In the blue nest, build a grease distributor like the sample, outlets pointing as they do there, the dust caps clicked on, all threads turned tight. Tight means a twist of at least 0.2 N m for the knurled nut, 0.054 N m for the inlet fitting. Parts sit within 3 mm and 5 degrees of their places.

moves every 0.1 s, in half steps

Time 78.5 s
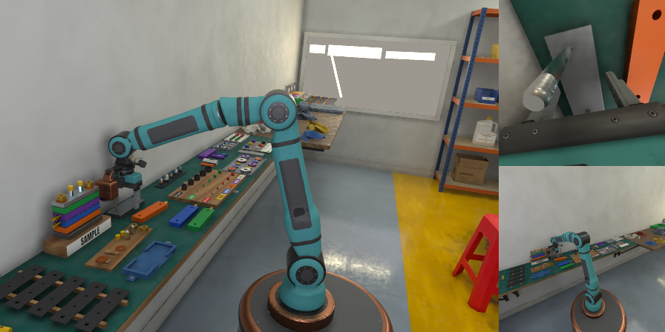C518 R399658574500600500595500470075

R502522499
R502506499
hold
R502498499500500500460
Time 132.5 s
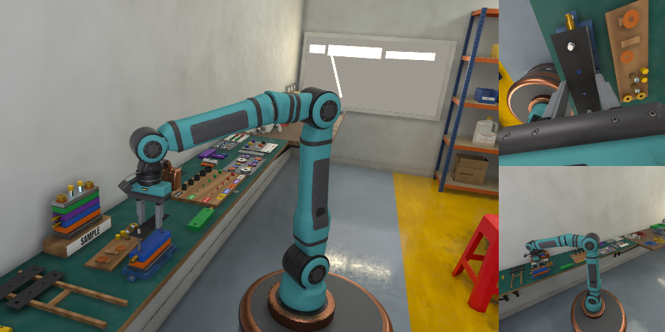C518 R441632494500600500405500530043

hold
hold
hold
R501516502
R501536502
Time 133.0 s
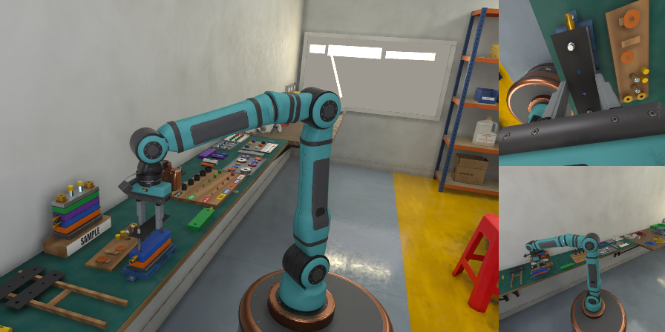C518 R441632494500600500405500530043

R501558502500502500500
R501562502
R503550501
R503532501
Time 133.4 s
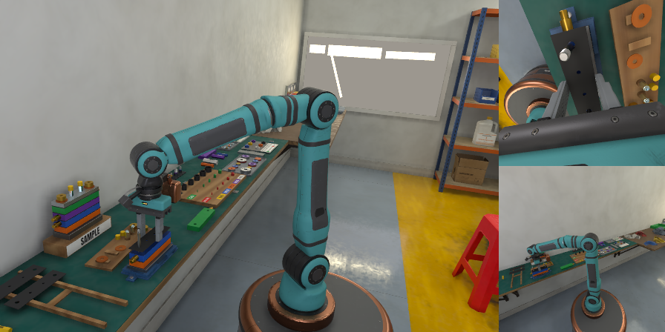C518 R441643494500600500405500531043

hold
hold
hold
R501498502500500500513
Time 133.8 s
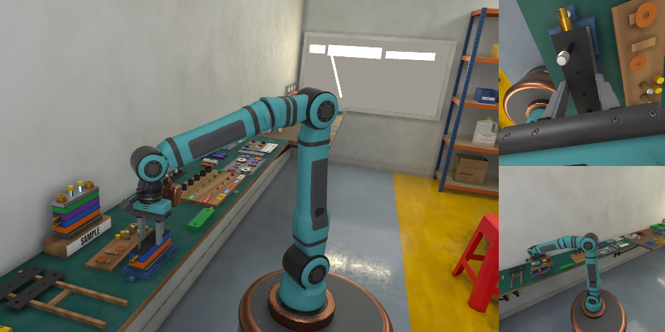C518 R441645494500600500405500531043

hold
hold
R503498501
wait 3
R506484511
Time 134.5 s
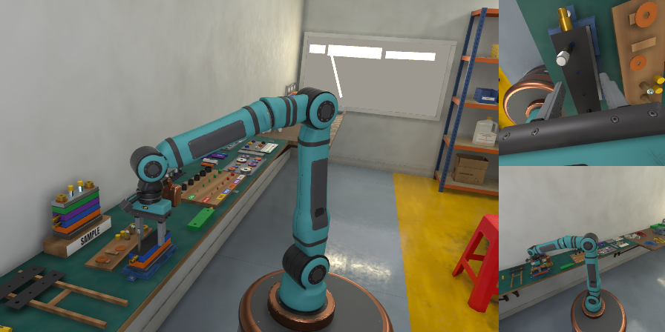C518 R441645494500600500405500531056

R511474528
R523470570
R532480612
R536488646
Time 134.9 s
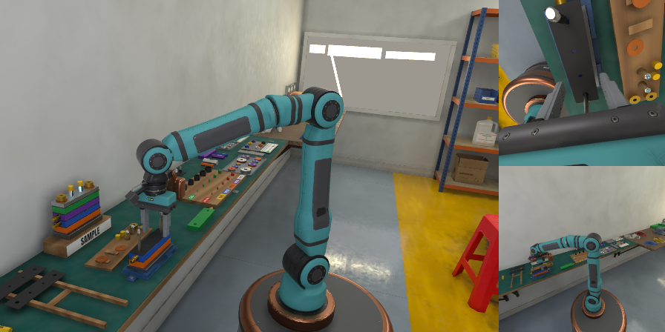C518 R443642501500600500405500531056

R537492660
R533496666
R531496667
R527496668
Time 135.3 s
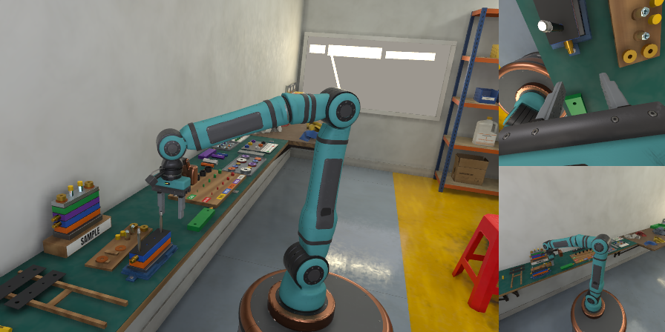C518 R449641528500600499405500531056

R524496667
R522498667
R522498667
R521498670
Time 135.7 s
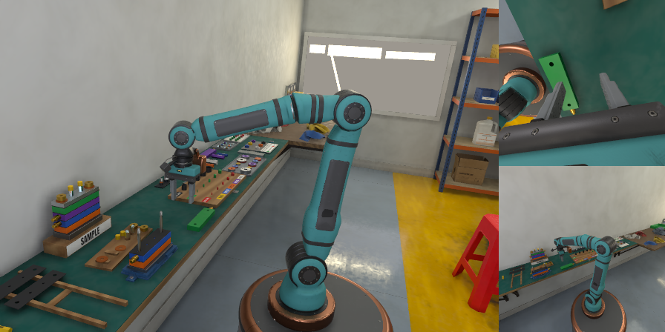C518 R453641556500600499405501531056

R520498668
R518500668503498501500
R517500669
R514498670
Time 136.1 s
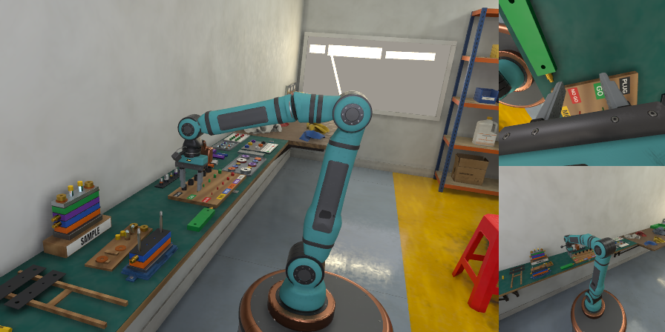C518 R456641589500600499405500530056

R513498670504500501500
R513498670
R511500670
R510500668503500501500
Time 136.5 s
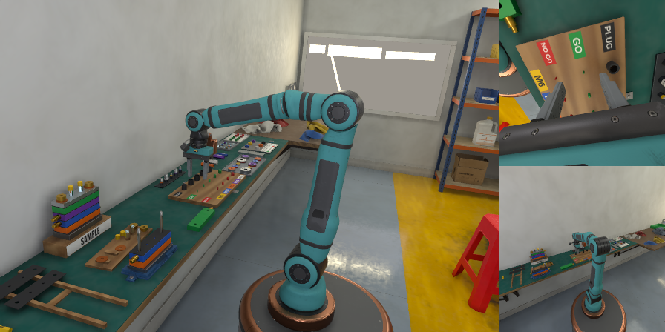C518 R458640618499600499405499530056

R509500669
R509500669503500503500
R507500670
R505502670
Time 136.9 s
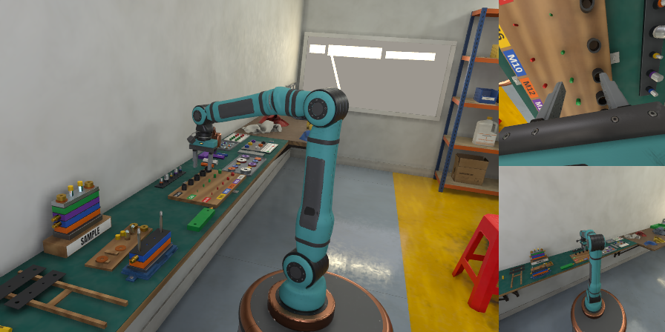C518 R460641647497600499405498530056

R505502670503500501500
R502502669503500503500
R502500669504500505500
R500500668
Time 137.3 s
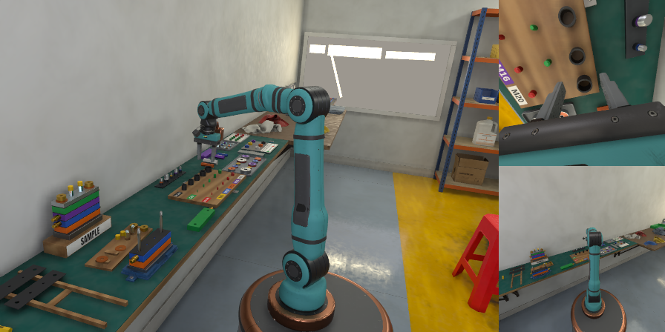C518 R460641677496600500405496530056

R500502668
R498502668
R496504669
R494504669
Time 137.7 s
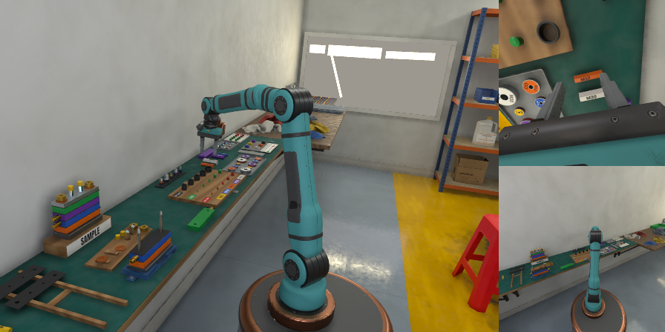C518 R459642706495600500405495530056

R491504668
R489504667
R488506663
R485510649
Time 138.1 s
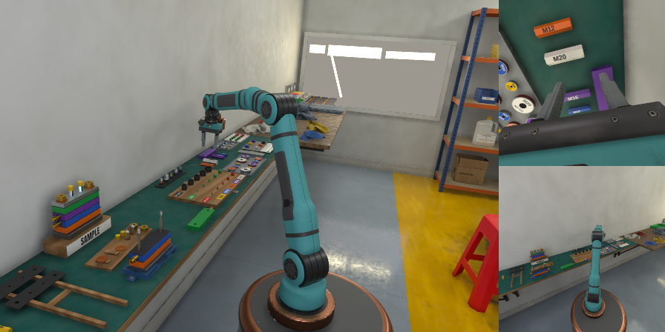C518 R457643735495600501405495530056

R485512628
R487518588
R492524549
R497518516
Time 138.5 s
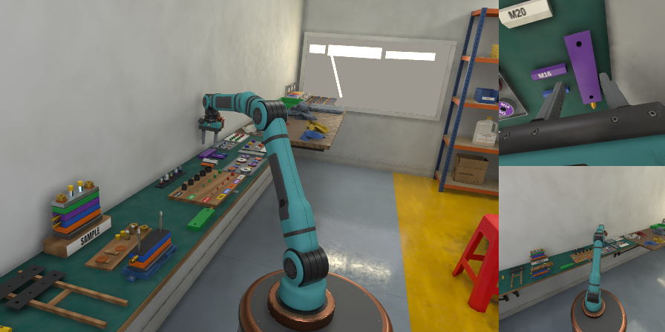C518 R455646753495600501405495530056

hold
R502500499
hold
hold
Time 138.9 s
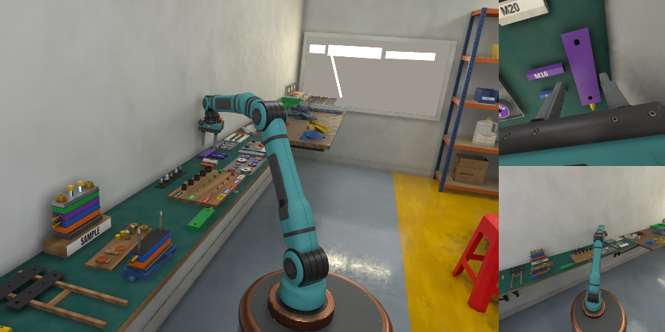C518 R455648754495600501405495530056

hold
R501496497
R501496496
R500496494
hold
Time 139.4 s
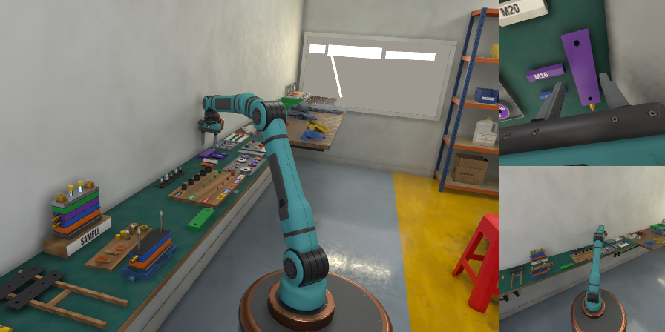C518 R455648753495600501405495530056

hold
hold
R502510506501500504500
R502526512502500508500
R500548515
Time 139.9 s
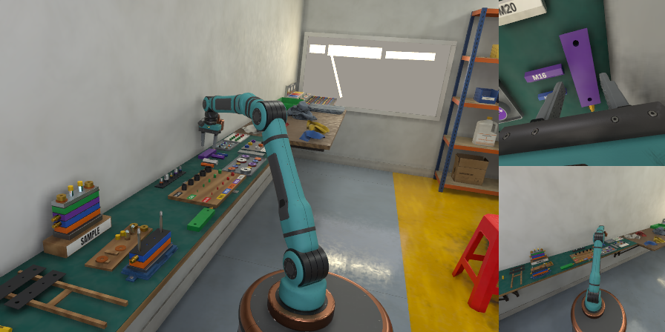C518 R454650754493600502405493530056

R499556511
R497550505501500502500
R499534503
R502516499
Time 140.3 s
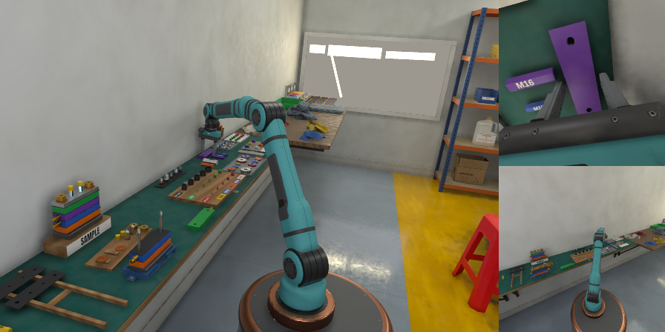C518 R454659756492600502405491529056

hold
hold
R501498497502500499460
R501498497502500499460
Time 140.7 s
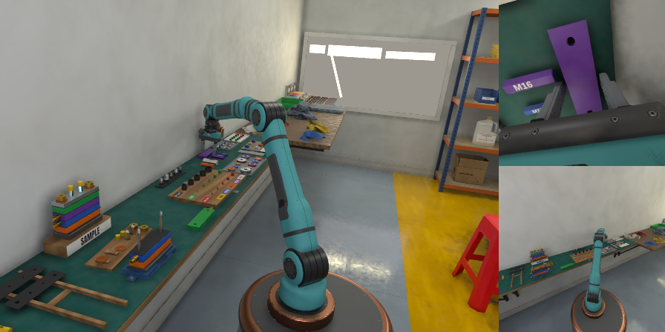C518 R454660756492600502405491529053

R501498497500500500460
R502496499500500500490
R502496499500500500490
R502496499500500500490
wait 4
R503476497
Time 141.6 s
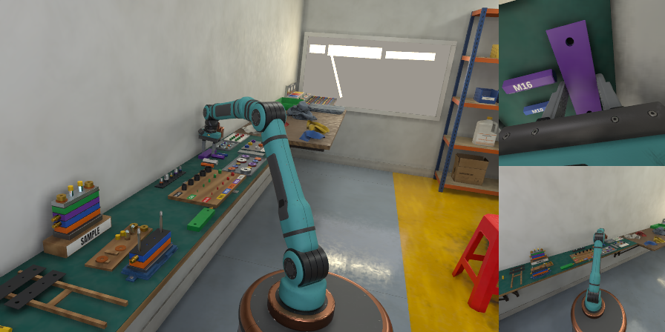C518 R454660756492600503405492529045

R505448496
R508404493
R511368488
R515344481
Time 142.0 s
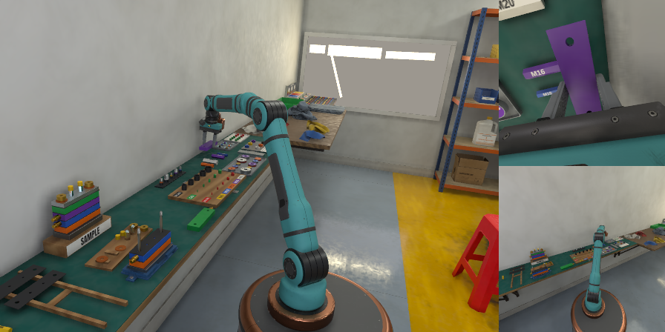C518 R455644755492600503405492529045

R520336469
R526340454
R532344440
R537352424499496498500
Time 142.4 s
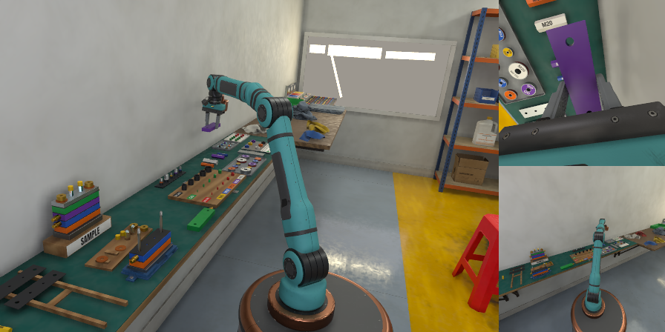C518 R459617747492600503405491529045

R539360410499488498500
R540372396499476498500
R540382385499466498500
R540392375500456498500
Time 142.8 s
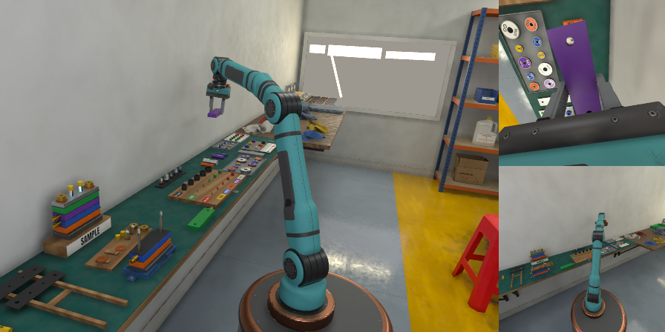C518 R465597731493600502402493518045

R538402367500452498500
R536410361500446498500
R534418355498444498500
R530426349498440498500
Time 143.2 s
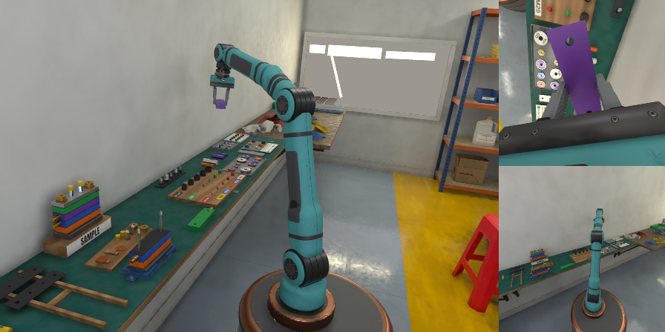C518 R472580705494600499402494483045

R528434346500438498500
R525442342500436498500
R523448339501434498500
R518454338501432498500
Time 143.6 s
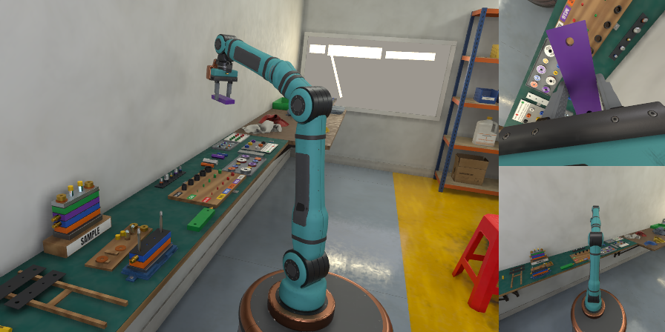C518 R476572681496600498413496451045

R518460338500430500500
R513464336500430500500
R509470335500428500500
R506474335500428500500
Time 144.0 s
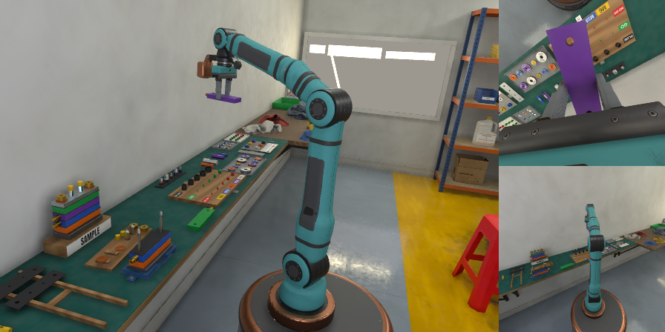C518 R478565649498600498445497416045

R504478333499426498500
R501482333498426501500
R498488331498426501500
R494492332498426501500
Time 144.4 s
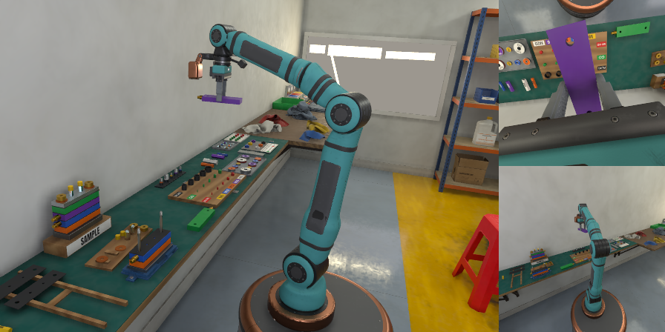C518 R478563620500600498487498401045

R492496330498426500500
R489500334496428500500
R486504337496432500500
R483508342496434499500
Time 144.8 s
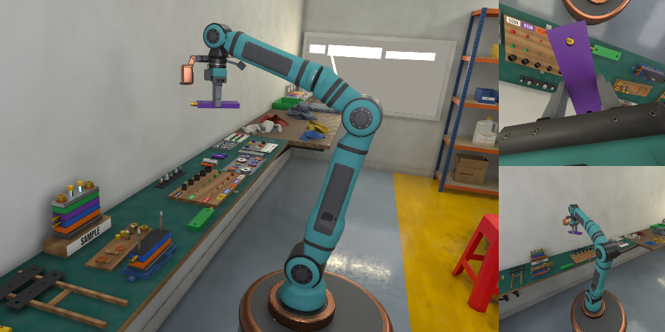C518 R476563592501600497529497404045

R478512342496434499500
R476516342496436501500
R473518343496438500500
R471524344496440500500
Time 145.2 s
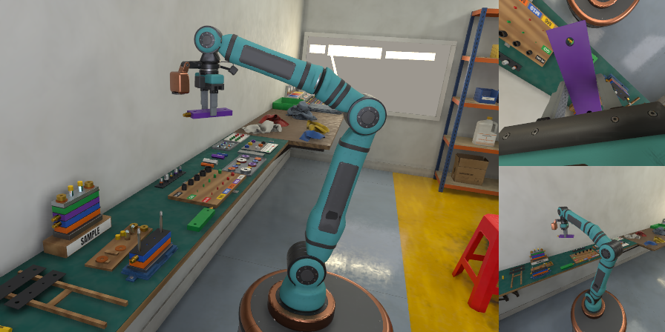C518 R472566565503600497563496423045

R466530341497440498500
R461536342497444497500
R457542343496446498500
R453550346496450498500
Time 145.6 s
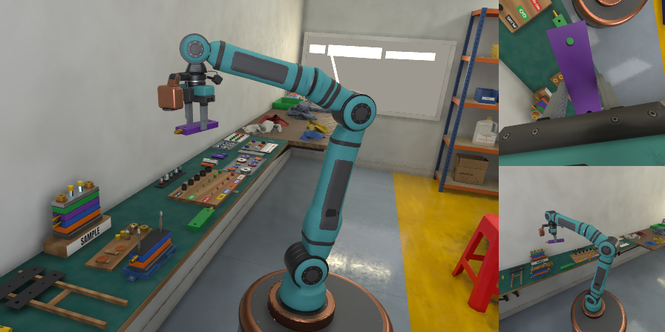C518 R465573538505600498585494448045

R451556350496452498500
R445566356496462497500
R442574361496474497500
R439586372497486497500
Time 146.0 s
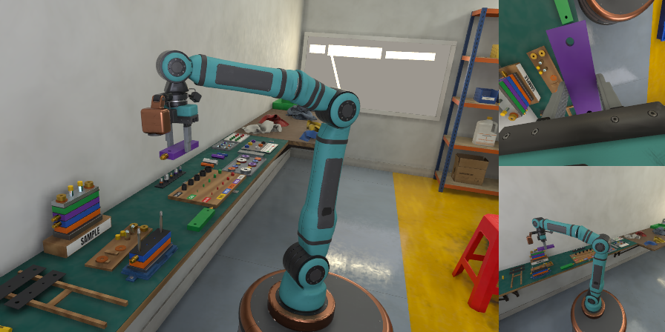C518 R456585513507600498594492468045

R435598383
R435614399
R440628419
R452630442
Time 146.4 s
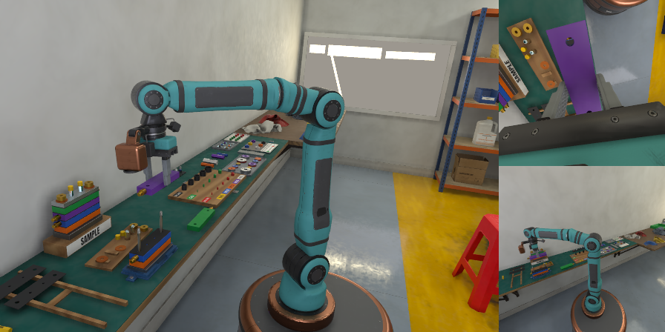C518 R445605496508600498595491469045

R465624463
R479602481
R489578493
R496546499
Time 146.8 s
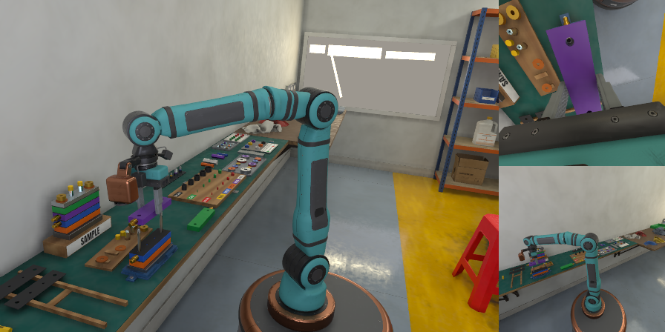C518 R441622493508600497595491469045

hold
hold
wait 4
R501496504
hold
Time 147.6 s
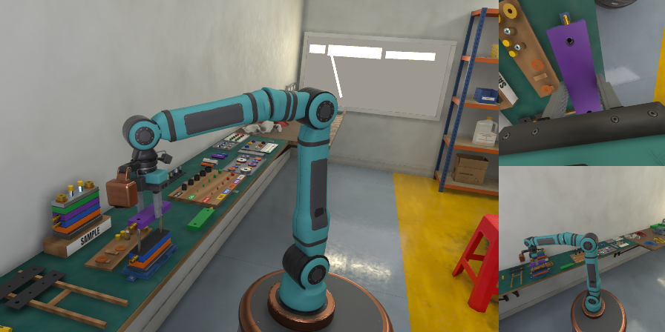C518 R441624493508600497595491469045

hold
hold
R501502502
R500508500
R500516500
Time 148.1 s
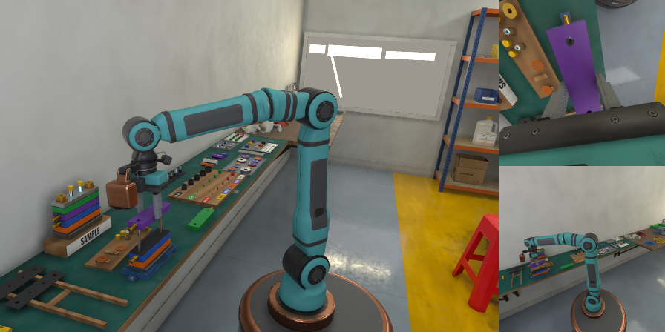C518 R441625493508600497595491469045

R500520500
R503524501
R503528503
R503520501
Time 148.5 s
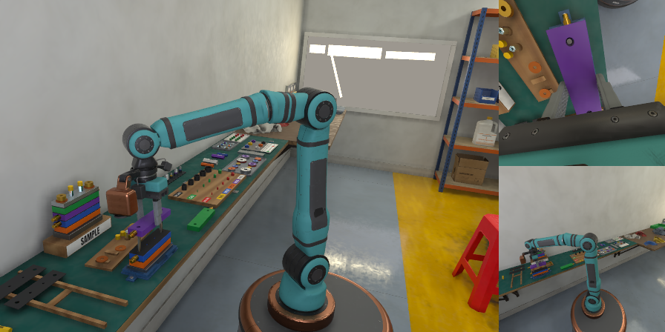C518 R441630493508600497595491469045

hold
hold
hold
R501528504
R501558504
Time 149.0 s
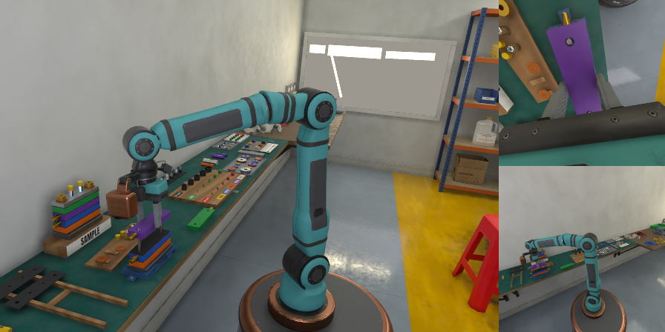C518 R441632493508600497595491469045

R501572502
R501556502
R503530501
hold
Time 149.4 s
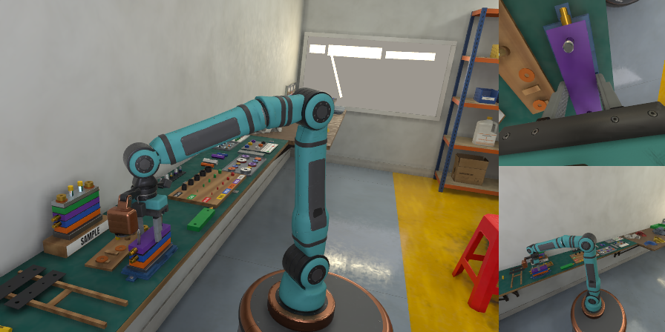C518 R441643493508600497595491469045

hold
hold
R503500501500500500512
hold
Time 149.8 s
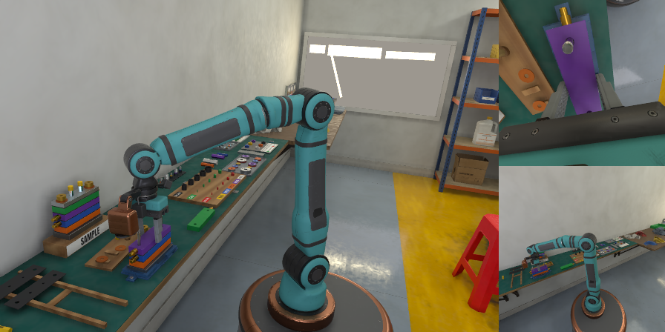C518 R441643493508600497595492469056

hold
R501498502
hold
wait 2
R501474502
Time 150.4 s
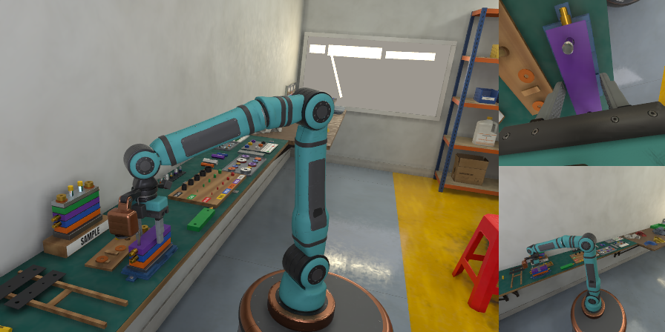C518 R441644493508600497595492469056

R496456495
R482450457
R465464412501498502500
R443484376501498504500
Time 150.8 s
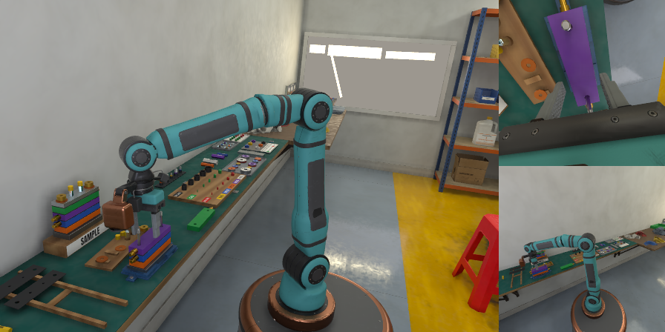C518 R438637487508600497595492469056

R424496363502498508500
R403502367504500511500
R388506376504500513500
R374508391
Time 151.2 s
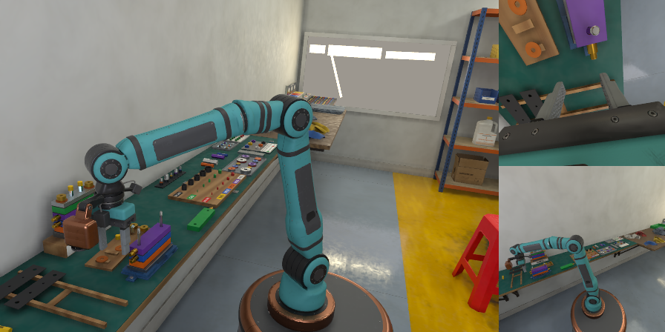C518 R422637463502600500595498470056

R364512409
R352518436
R347524460
R357532493
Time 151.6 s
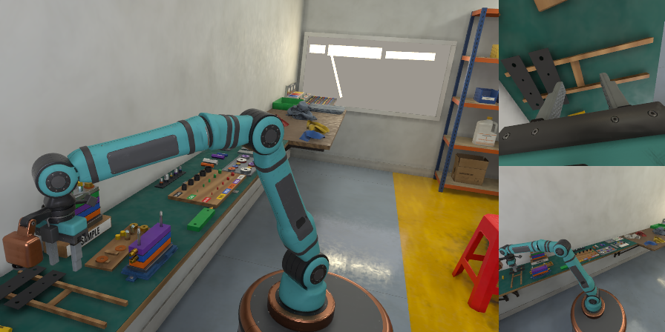C518 R397640450501600501595500470056

R381538515
R422542525
R462540518
R488528510
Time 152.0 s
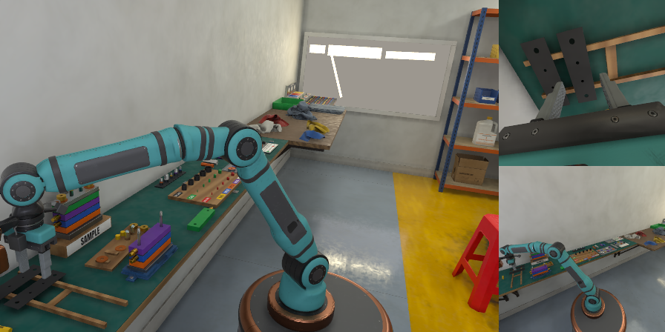C518 R381648452501600500595499470056

hold
hold
hold
hold
R503508501
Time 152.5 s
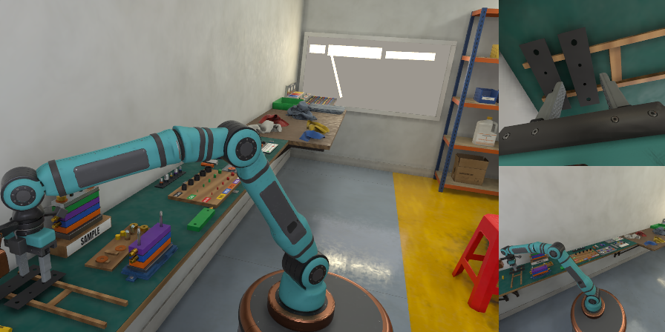C518 R381650452500600500595500470056

R503520501
R502534499
R502538499
R502532499
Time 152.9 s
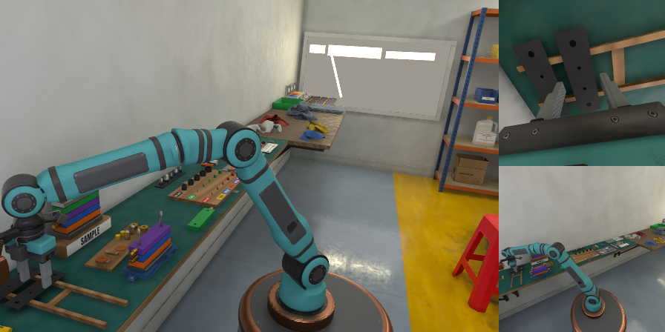C518 R381655452500600500595500470056

R503522501
R501510504
hold
hold
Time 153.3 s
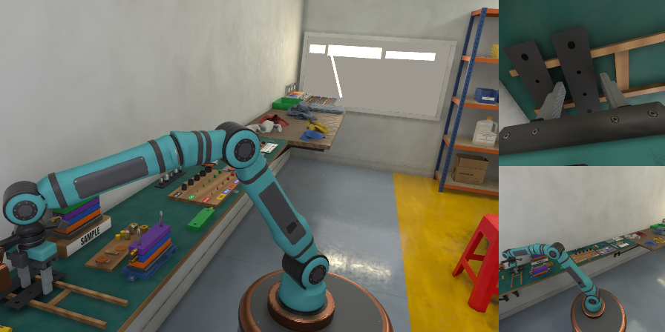C518 R381658452500600500595500470056

R503496501498498501483
hold
hold
hold
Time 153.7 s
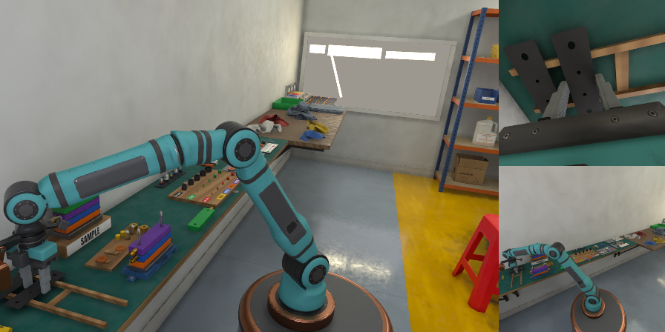C518 R381658452500600500596500471043

R501496502500500500495
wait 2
R502478501500502500500
R503456503
R511420507
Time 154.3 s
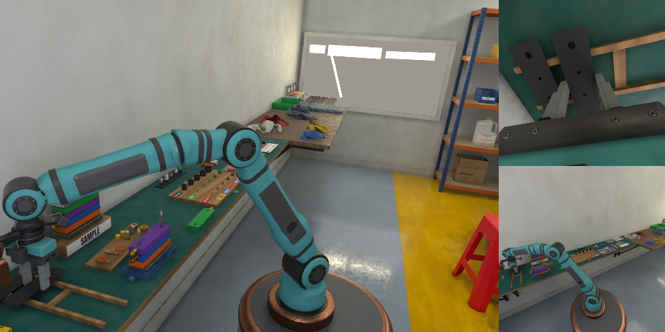C518 R381654452500600500595500470043

R524396518
R551386534
R575390552
R597408568
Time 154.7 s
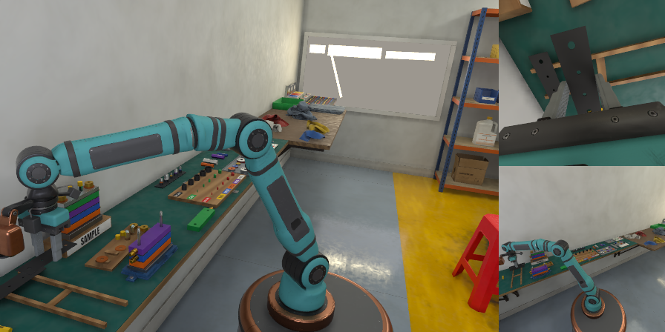C518 R390636458500600500595500470043

R608426577
R616442581
R621452584
R623460585
